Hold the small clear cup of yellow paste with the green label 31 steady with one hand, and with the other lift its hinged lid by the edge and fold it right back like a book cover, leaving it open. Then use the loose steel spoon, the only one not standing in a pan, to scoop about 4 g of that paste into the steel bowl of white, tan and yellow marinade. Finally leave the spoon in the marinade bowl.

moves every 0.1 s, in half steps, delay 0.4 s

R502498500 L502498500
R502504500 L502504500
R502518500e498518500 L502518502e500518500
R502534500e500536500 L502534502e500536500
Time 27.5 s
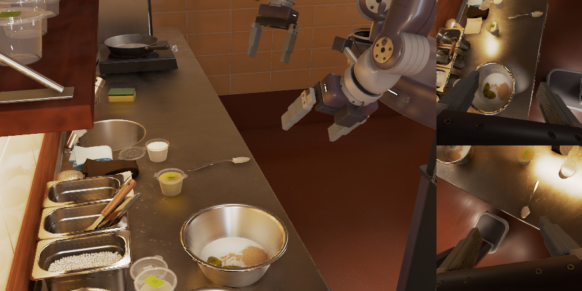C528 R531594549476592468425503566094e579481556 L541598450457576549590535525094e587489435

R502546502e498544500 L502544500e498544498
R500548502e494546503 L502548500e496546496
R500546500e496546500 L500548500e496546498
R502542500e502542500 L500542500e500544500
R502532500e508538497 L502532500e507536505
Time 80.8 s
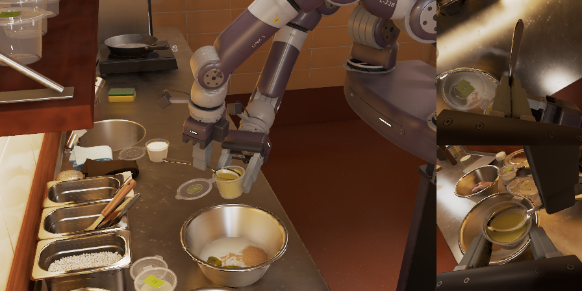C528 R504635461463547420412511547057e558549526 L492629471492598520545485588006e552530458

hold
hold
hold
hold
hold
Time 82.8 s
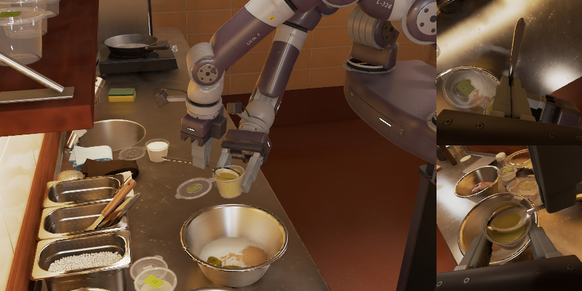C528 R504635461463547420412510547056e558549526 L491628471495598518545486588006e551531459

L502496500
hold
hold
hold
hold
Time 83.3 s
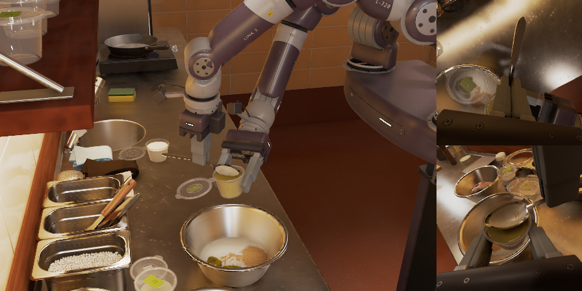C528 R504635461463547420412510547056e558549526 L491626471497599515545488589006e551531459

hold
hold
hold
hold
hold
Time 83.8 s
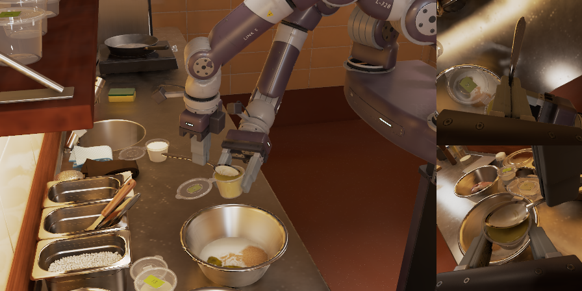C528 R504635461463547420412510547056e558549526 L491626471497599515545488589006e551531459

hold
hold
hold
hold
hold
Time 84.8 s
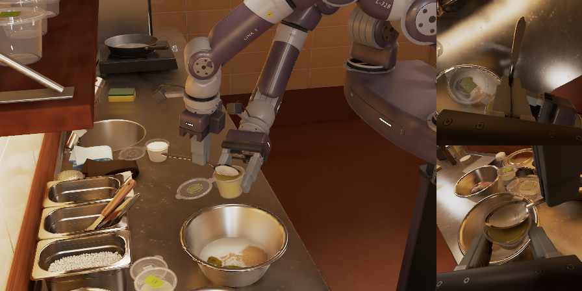C528 R504635461463547420412510547056e558549526 L491626471497599515545488589006e551531459

L502476498500502496500
L502480500500502500500
L506486499
hold
hold
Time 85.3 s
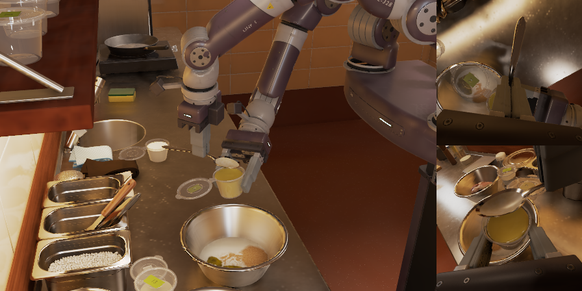C528 R504635461463547420412510547056e558549526 L491621470500599516546486588006e552529459

hold
hold
hold
hold
hold
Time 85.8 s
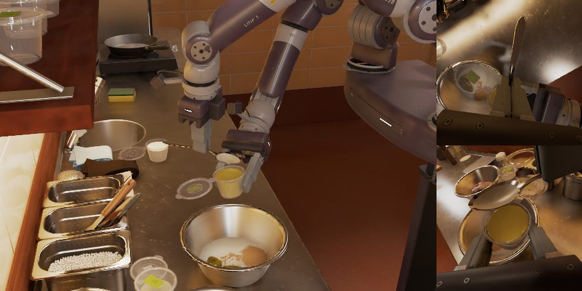C528 R504635461463547420412510547056e558549526 L492619470500599516547486587006e553528459

L500494502503502506500
L500492502507502513500
L502492504510502521500
L504492504512502527500
L504492504512502527500
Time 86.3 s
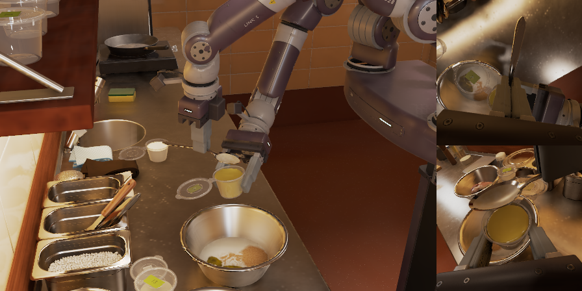C528 R504635461463547420412510547056e558549526 L492619470500599516547486587006e553528459

L502490504512502527500
L502490504512502527500
L502490502510500527500
L504490502510500523500
L504492502508502517500
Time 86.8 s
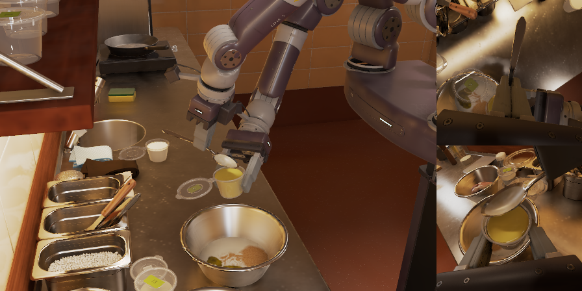C528 R504635461463547420412510547056e558549526 L492617471478594527552488585006e559521456

L502496502505502512500
hold
L502498500500500500500
hold
hold
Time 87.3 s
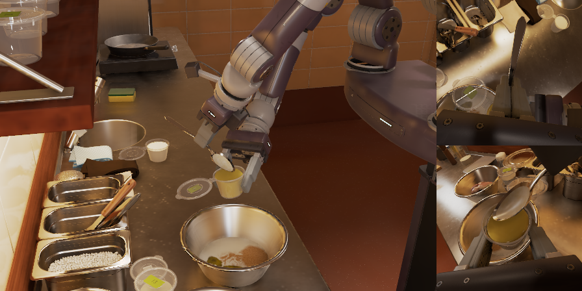C528 R504635461463547420412510547056e558549526 L492615472459584535554491583006e565518454

hold
hold
hold
hold
hold
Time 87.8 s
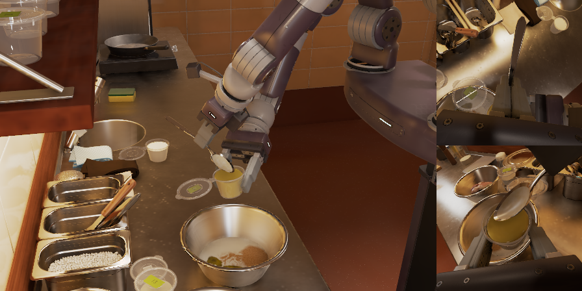C528 R504635461463547420412510547056e558549526 L492615471459584536555491583006e566518453

hold
L504504502
L504512502
L504518502498500498500
L506520501
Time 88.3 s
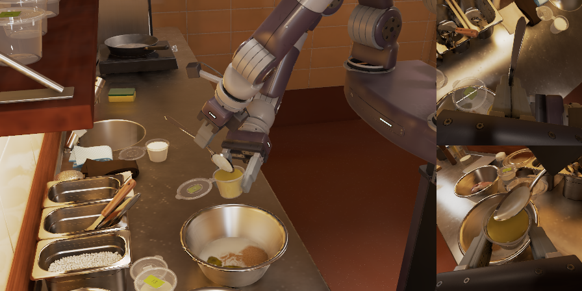C528 R504635461463547420412510547056e558549526 L492615471459584536555491583006e566518453

L506520501498500496500
L506518501498500496500
L506516499497500494500
L506516499497500494500
L504514500497500494500
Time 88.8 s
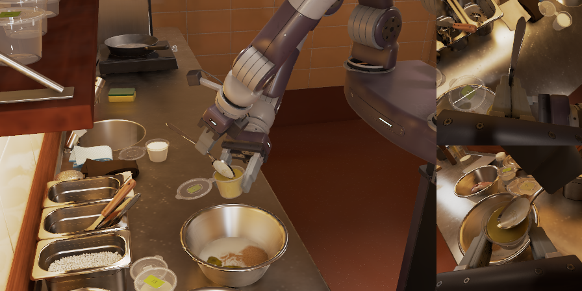C528 R504635461463547420412510547056e558549526 L492620472460585535554492583006e564520454

L504508500496500496500
L504504500
hold
hold
hold
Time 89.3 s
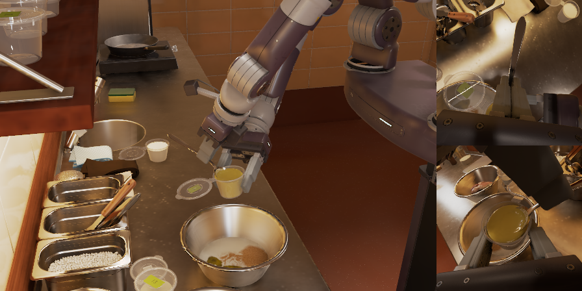C528 R504635461463547420412510547056e558549526 L493624471464587533554491584006e561522454

hold
hold
hold
hold
hold
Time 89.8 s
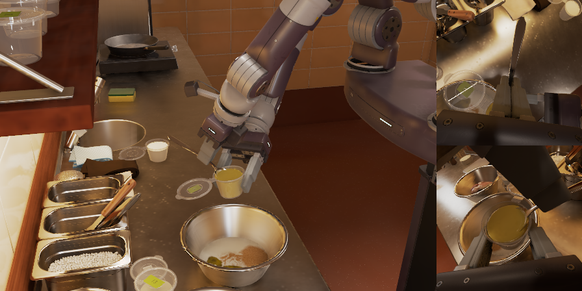C528 R504635461463547420413511547056e558549526 L493625471465588532554491584006e561522454

hold
L497502506490500481500
L489506511478500460500
L485502507472498454500
L490490499470496458500
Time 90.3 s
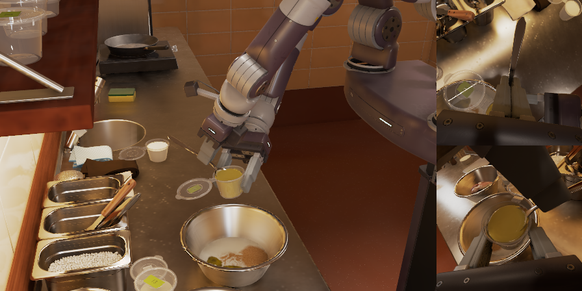C528 R504635461463547420413511547056e558549526 L493625471465588532554491584006e561522454

L516476479480498474500
L544468458491500487500
L559478441497500492500
L561494434497500492500
L545504444499500492500
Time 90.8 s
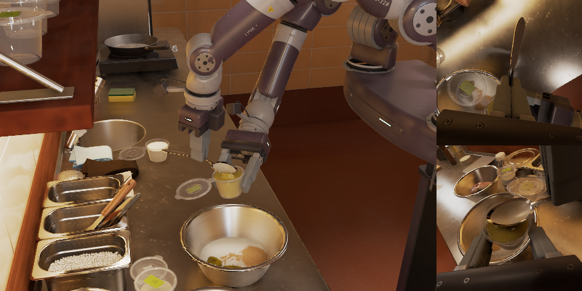C528 R504636461463547420412511547056e558549526 L491625472497599512550491586005e552529460

L529506461501500494500
L514504481
hold
hold
hold
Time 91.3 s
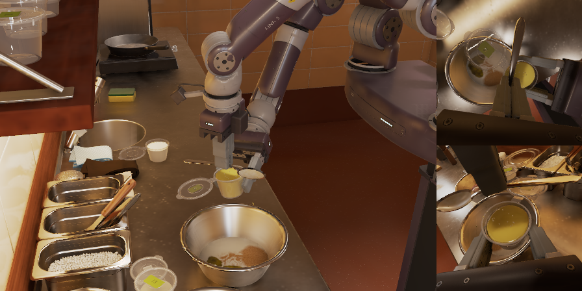C528 R505635461463547420412510547056e558549526 L504622457504599510550489586005e557522454

hold
hold
hold
hold
hold
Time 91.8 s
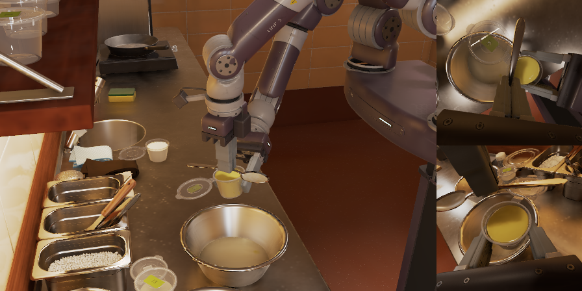C528 R504635461463547420412510547056e558549526 L505622455505599510550489586005e557522453

hold
hold
hold
hold
hold
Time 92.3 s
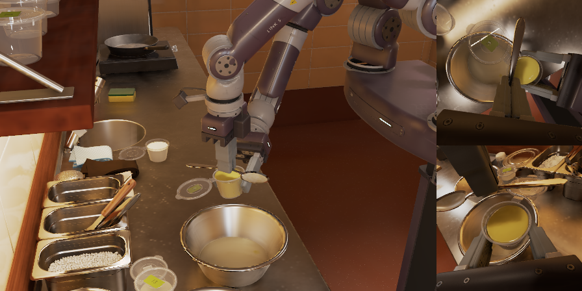C528 R504635461463547420412510547056e558549526 L505622455505599510550489586005e557522453

hold
hold
L504500498505500508500
L506502495510500517500
L505502493514500525500
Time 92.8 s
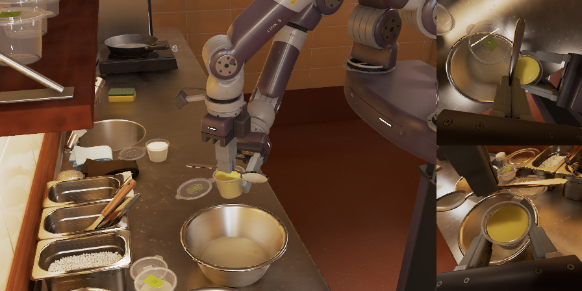C528 R504635461463547420412510547056e558549526 L505622455505599510550489586005e557522453

L505500492517500531500
L505500490517500533500
L505500490517500531500
L505500490515500531500
L507500489515500531500e520500472
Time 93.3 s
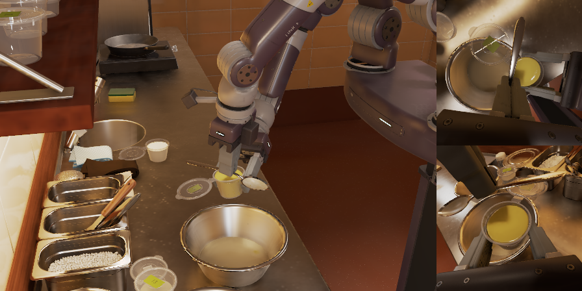C528 R504635461463547420412510547056e558549526 L505623454493598517551488585005e561519450

L507500489517500531500e513506471
L505498490517502533500
L505498490517502533500
L505496490517500531500
L505498492514500527500
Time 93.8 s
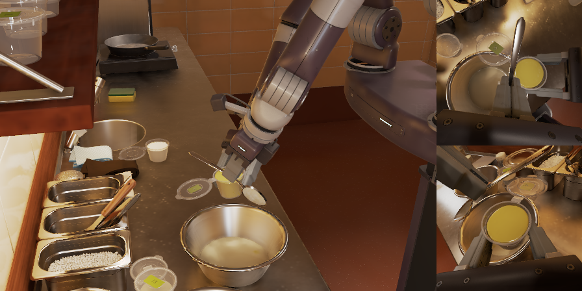C528 R504635461463547420412510547056e558549526 L506624451462586534554491584005e567517443

L503498494510500523500
L504498498505500514500
hold
hold
hold
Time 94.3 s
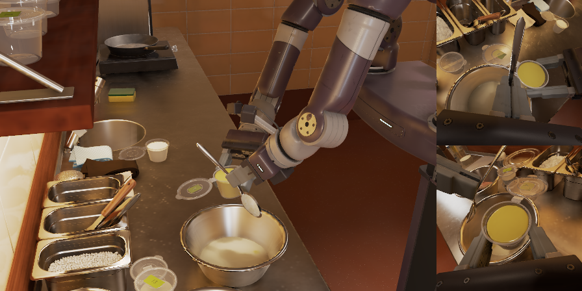C528 R504635461463547420412510547056e558549526 L507624448442568545556493583005e570522435

hold
hold
hold
hold
hold
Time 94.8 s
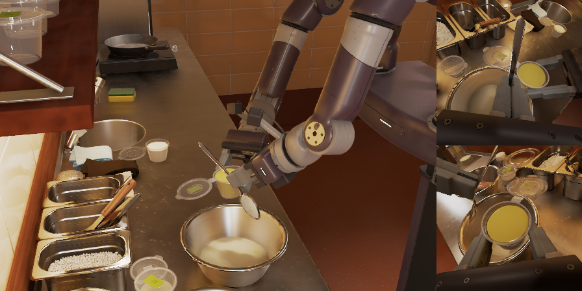C528 R504635461463547420412510547056e558549526 L507624447438563546556495582005e571524433

hold
hold
hold
hold
hold
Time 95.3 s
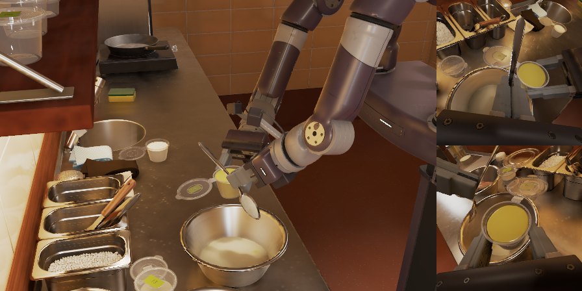C528 R504635461463547420412510547056e558549526 L507624447438563546556494582005e571524433

hold
hold
hold
hold
hold
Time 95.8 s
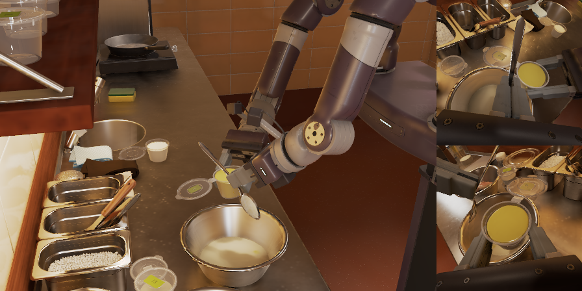C528 R504635461463547420412510547056e558549526 L507624447438563546556494582005e571524433

hold
hold
hold
hold
hold
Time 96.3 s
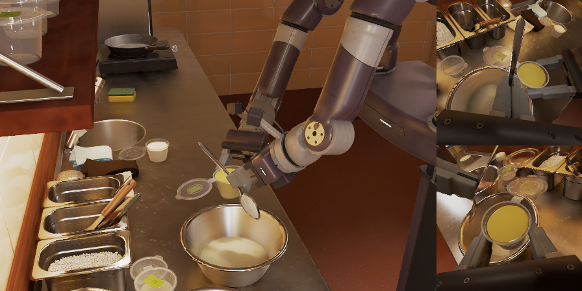C528 R504635461463547420412510547056e558549526 L507624447438563546556494582005e571524433

hold
hold
hold
hold
hold
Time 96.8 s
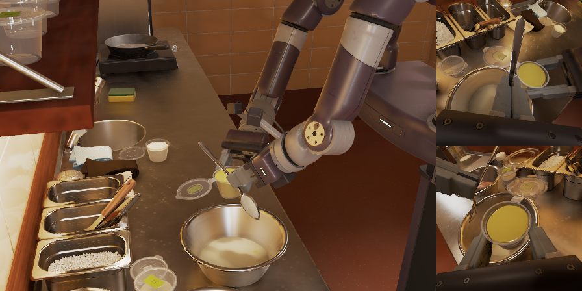C528 R504635461463547420412510547056e558549526 L507624447438563546556494582005e571524433

hold
hold
hold
hold
hold
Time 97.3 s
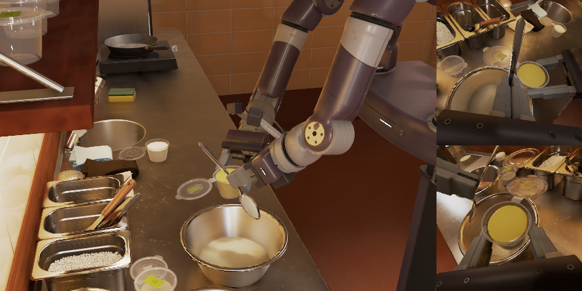C528 R504635461463547420412510547056e558549526 L507624447438563546556494582005e571524433

hold
hold
hold
hold
hold
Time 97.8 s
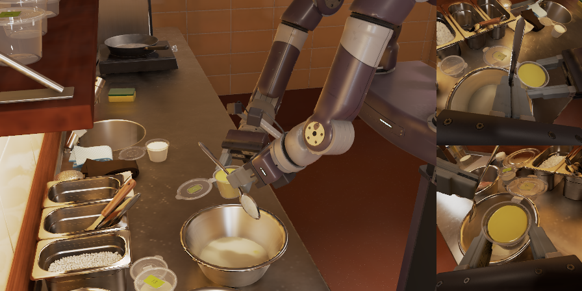C528 R504635461463547420412510547056e558549526 L507624447438563546556494582005e571524433

hold
hold
hold
hold
hold
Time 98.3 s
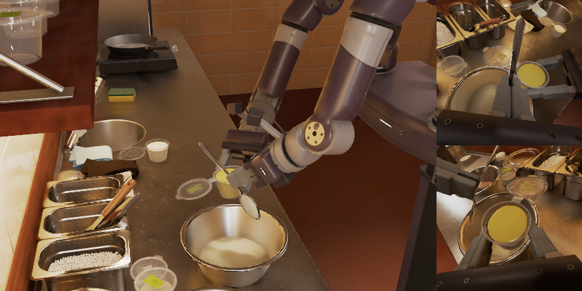C528 R504635461463547420412510547056e558549526 L507624447438563546556494582005e571524433

hold
hold
hold
hold
hold
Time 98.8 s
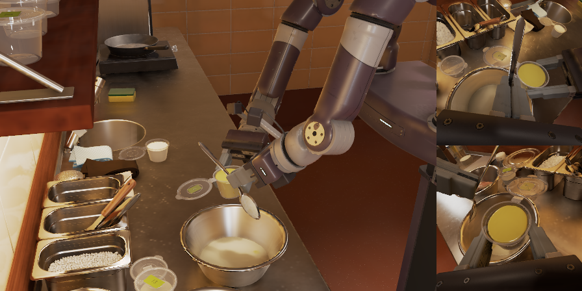C528 R504635461463547420412510547056e558549526 L507624447438563546556494582005e571524433

hold
hold
hold
hold
hold
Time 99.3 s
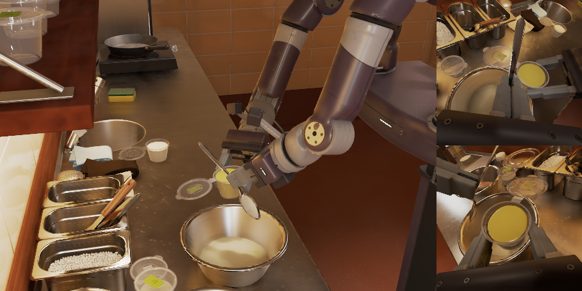C528 R504635461463547420412510547056e558549526 L507624447438563546556494582005e571524433

hold
hold
hold
hold
hold
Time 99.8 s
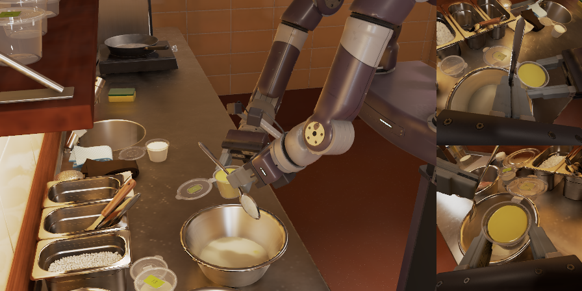C528 R504635461463547420412510547056e558549526 L507624447438563546556494582005e571524433

hold
L495478514500500502500
L490454527
L487438535502500502500
L484430544502500504500
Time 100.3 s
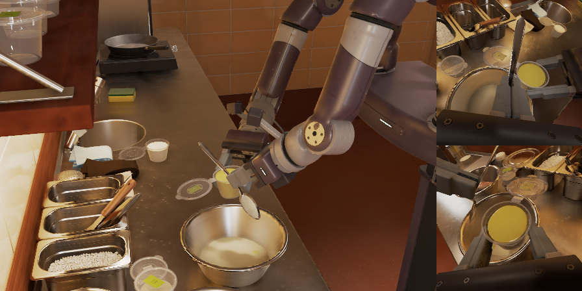C528 R504635461463547420412510547056e558549526 L507624447438563546556494582005e571524433

L476440550
L470458553502502502500
L467480555
L465498553
L472510547500500502500
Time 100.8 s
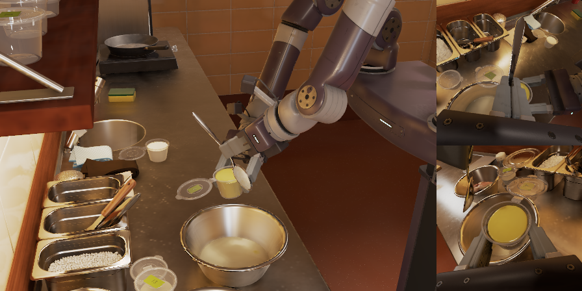C528 R504635461463547420412510547056e558549526 L503610456437562546556495583005e575516440

L483518534
L497524516
L508526503
L514526495
L513526493
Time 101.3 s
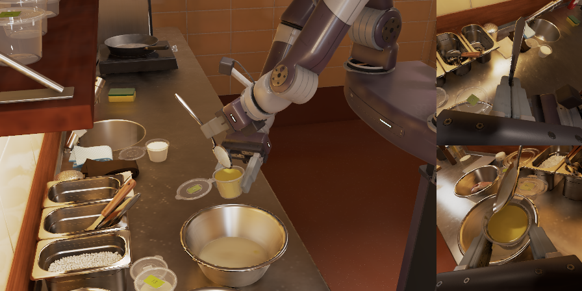C528 R504635461463547420412510547056e558549526 L494608470437561548557495582005e572516448

L512528495
L512526497
L512520497
L510516497
L506508499
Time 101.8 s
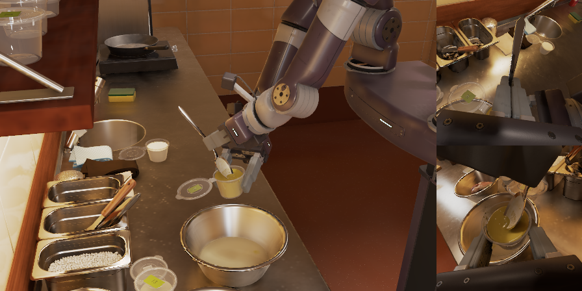C528 R504635461463547420412510547056e558549526 L496615470436561548557495582005e569521448

L502500502
L493484507
L483472512
L479466514
L479466514
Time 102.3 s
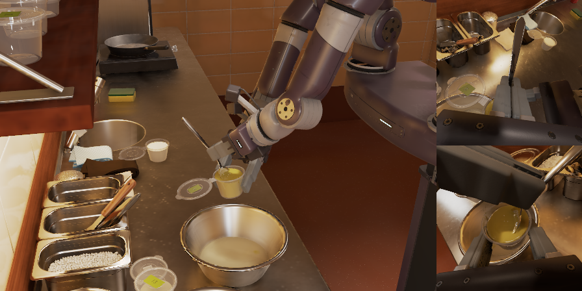C528 R504635461463547420412510547056e558549526 L498621469436561548557495582005e567524447

L479464514
L479466512
L489480507500500502500
hold
L502496502
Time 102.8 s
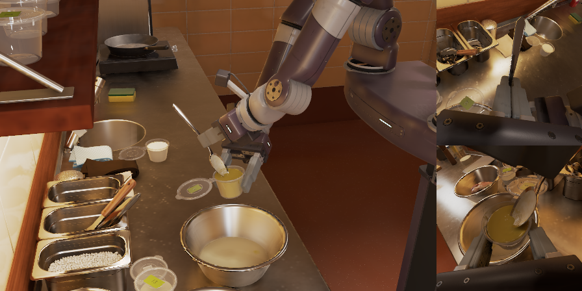C528 R504635461463547420412510547056e558549526 L492613472437561547557495582005e568521449

hold
hold
hold
hold
hold
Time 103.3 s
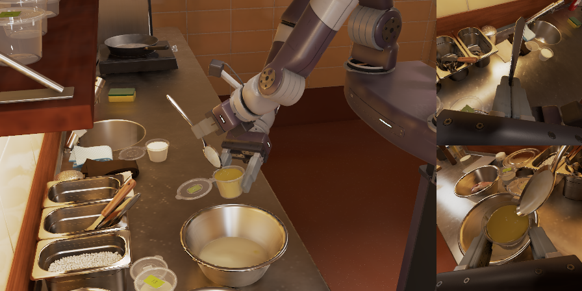C528 R504635461463547420412510547056e558549526 L490610473436560548557495582005e569519450

hold
hold
hold
hold
hold
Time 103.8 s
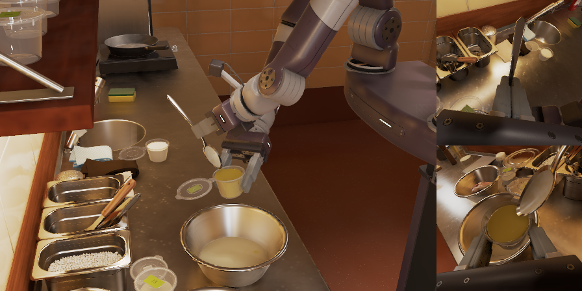C528 R504635461463547420412510547056e558549526 L490610473436560548557495582005e569519450

hold
hold
hold
hold
hold
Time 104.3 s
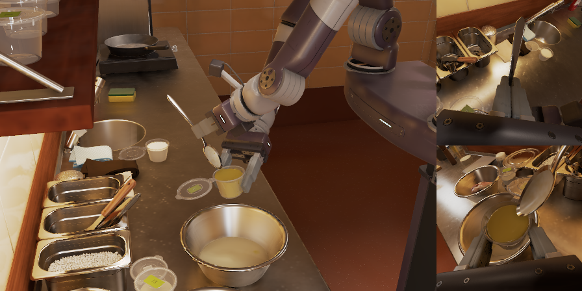C528 R504635461463547420412510547056e558549526 L490610473436560548557495582005e569519450

hold
hold
hold
L502500502500500498500
L502504502495500490500
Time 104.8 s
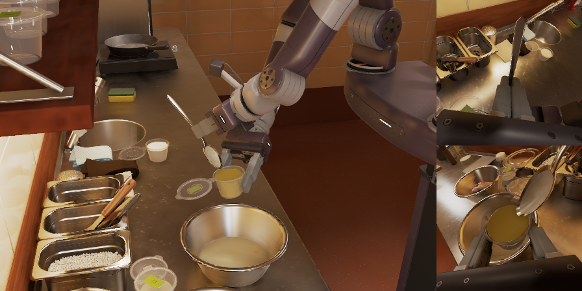C528 R504635461463547420412510547056e558549526 L490610473436560548557495582005e569519450

L502510502490500481500
L500516502486500473500
L500518502483500469500
L500518500483500469500
L502518500483500469500
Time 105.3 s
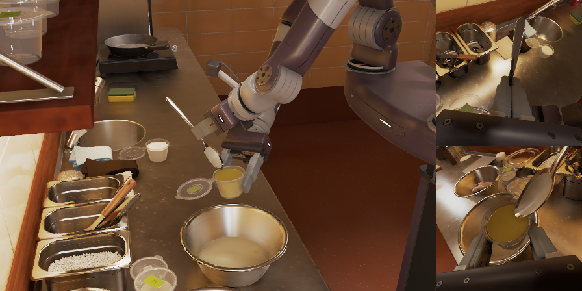C528 R504635461463547420412510547056e558549526 L490611473438563547557494582005e568519451

L502518500481498468500
L504518500481498468500
L506522497483500467500
L508526497483500469500
L508526495484498473500
